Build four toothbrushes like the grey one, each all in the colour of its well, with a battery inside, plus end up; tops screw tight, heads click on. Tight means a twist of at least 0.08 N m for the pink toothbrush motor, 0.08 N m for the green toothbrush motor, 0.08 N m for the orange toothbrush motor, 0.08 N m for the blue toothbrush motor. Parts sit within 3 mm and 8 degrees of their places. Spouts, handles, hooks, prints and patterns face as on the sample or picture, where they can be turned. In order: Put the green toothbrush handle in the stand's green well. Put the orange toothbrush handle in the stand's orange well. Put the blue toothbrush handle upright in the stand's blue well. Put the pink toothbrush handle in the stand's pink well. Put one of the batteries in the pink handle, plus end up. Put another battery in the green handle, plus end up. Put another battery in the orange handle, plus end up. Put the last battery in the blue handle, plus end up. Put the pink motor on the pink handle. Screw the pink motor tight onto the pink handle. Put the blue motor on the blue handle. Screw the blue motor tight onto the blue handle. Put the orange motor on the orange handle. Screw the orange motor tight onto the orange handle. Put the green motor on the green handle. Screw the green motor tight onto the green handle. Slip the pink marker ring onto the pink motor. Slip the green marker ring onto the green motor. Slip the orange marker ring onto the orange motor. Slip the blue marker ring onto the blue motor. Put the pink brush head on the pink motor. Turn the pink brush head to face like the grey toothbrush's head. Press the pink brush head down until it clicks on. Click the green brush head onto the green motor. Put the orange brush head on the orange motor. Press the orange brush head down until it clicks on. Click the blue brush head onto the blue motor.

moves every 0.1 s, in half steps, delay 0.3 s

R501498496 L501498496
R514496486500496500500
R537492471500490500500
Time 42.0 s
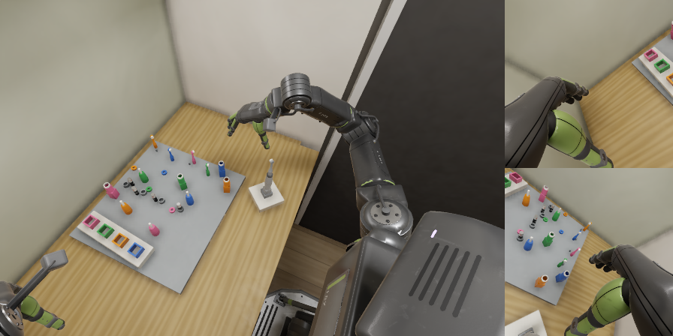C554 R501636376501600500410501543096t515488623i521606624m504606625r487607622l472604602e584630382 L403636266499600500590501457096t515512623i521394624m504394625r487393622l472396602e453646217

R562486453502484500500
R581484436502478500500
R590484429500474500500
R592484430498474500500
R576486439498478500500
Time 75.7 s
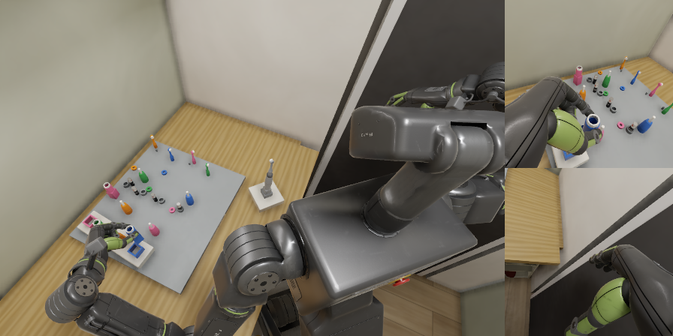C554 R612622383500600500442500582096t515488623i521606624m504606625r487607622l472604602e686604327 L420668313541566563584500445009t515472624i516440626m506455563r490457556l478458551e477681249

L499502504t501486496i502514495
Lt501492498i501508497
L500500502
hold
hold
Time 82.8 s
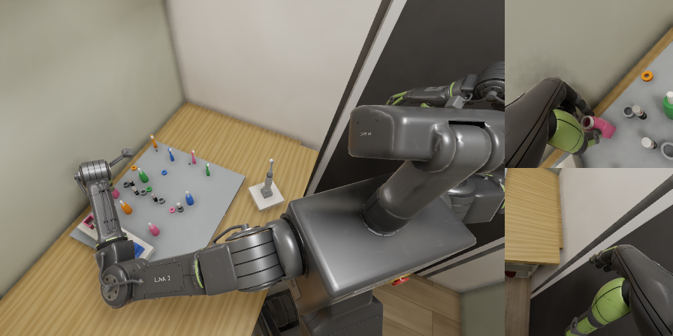C554 R612622384500600500442500582096t515488623i521606624m504606625r487607622l472604602e686604327 L383688365500600502578501437009t515471624i516440625m506456571r490460563l479461557e435655281

Lm500500497r500500497l500500498
L500496498
Lm500500497r500499497l500499498
hold
Lm500500497
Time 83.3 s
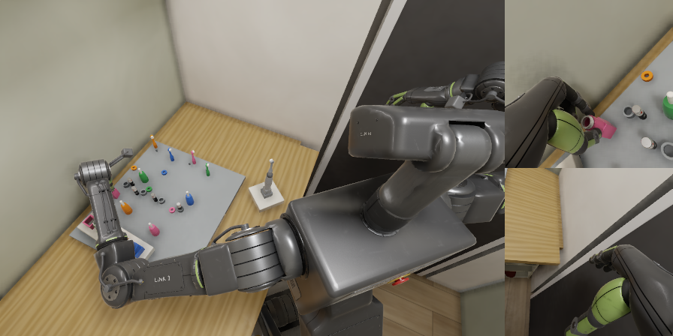C554 R612622384500600500442500582096t515488623i521606624m504606625r487607622l472604602e686604327 L383688365500600502578501437008t515471624i516439625m506456567r490460559l479460553e435655281

hold
L500486498500502500500m500499498r499499499l500499499
L499466496500504500500
L496448477500508500500
L490442450500516500500
L484442424500520502500
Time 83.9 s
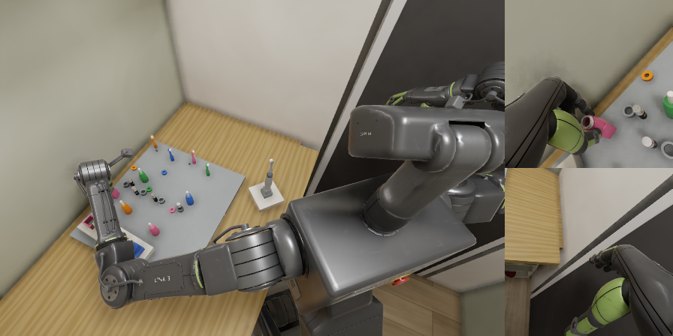C554 R612622384500600500442500582096t515488623i521606624m504606625r487607622l472604602e686604327 L383686364500600502577501436009t515471624i516439625m506455563r490458556l478459551e434653281

L480440408498524502500e499470429
L482452408498524502500
L485472419498520500500
L489498440498516500500
L493524465498512500500
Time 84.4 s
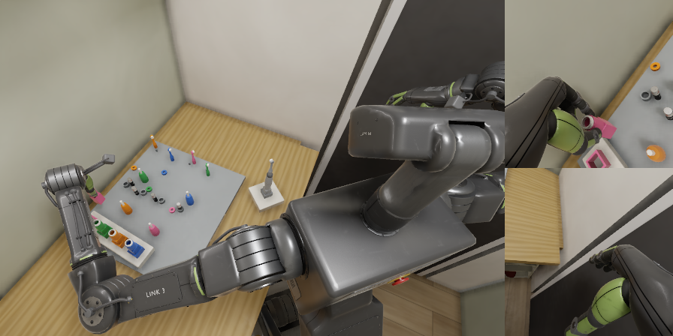C554 R612622383500600500442500582096t515488623i521606624m504606625r487607622l472604602e686604327 L379671347499600501565502424009t515471624i516439625m506455563r490458556l478458551e433646265

L497530483498508500500
L499516496
hold
L502498500
L502498500
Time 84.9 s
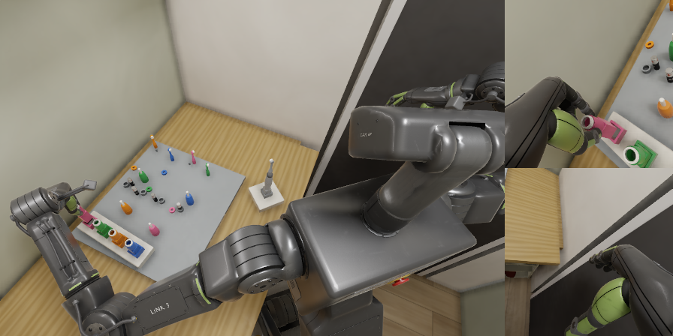C554 R612622383500600500442500582096t515488623i521606624m504606625r487607622l472604602e686604327 L376673335499600500556501417009t515471624i516439625m506455563r490458556l478458551e436649261

L502500500
L502504502502500502500
L502510502
L502510500502500500500
L502510500
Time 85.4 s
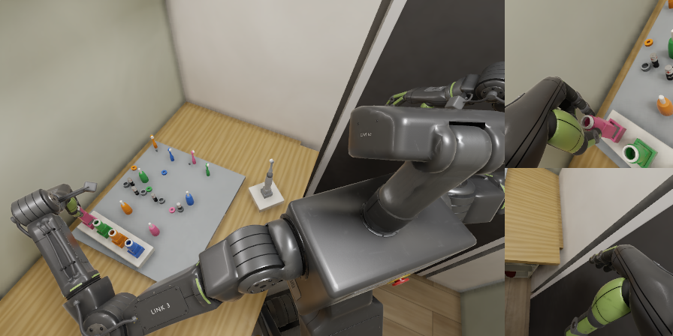C554 R612622383500600500442500582096t515488623i521606624m504606625r487607622l472604602e686604327 L376674335498600500556501417009t515471624i516439625m506455563r490458556l478458551e436650261

L502510500
L502510500
L502510500
L500510500
L500510500
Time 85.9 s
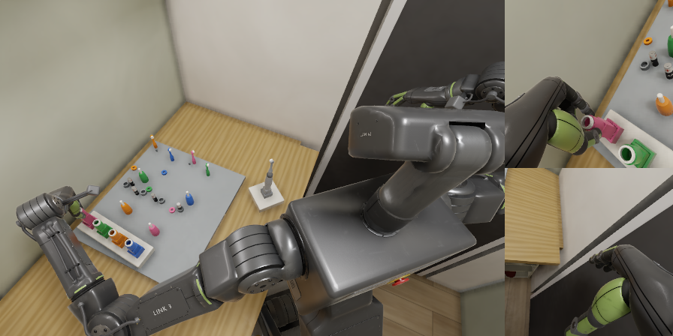C554 R612622383500600500442500582096t515488623i521606624m504606625r487607622l472604602e686604327 L377677335498600501556502417009t515471624i516439625m506455563r490458556l478458551e437652261

L502510502t503483495r500499500
L502510502
L502508500
L502506500
hold
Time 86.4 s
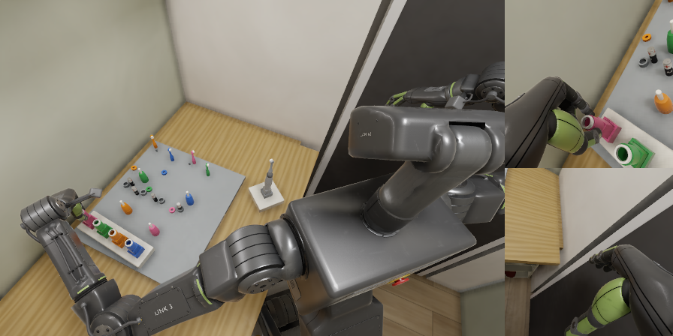C554 R612622383500600500442500582096t515488623i521606624m504606625r487607622l472604602e686604327 L377681336498600501556502417009t516471624i516439625m506455563r490458556l478458551e438653261

hold
L500498500t501489497i501511496
L500496500t500497499i500503499
Lt500502500i500499500
L500492500t500504500i500497500
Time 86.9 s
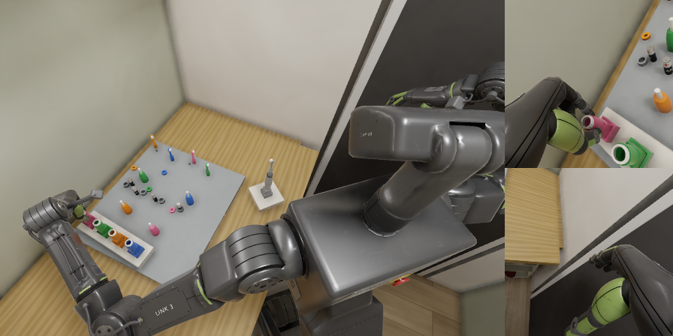C554 R612622383500600500442500582096t515488623i521606624m504606625r487607622l472604602e686604327 L377681335498600501556502417009t516471624i516439625m506455563r490457556l478458551e438654260

L502472500t500504500i500496500
L503450505500504500500
L511448522500512500500t500499500i500496500m500501503r500501502l500501502
L520462542500518500500t500499500r500503503l500501503
L531492570500522498500m500500506r500502506l501503504
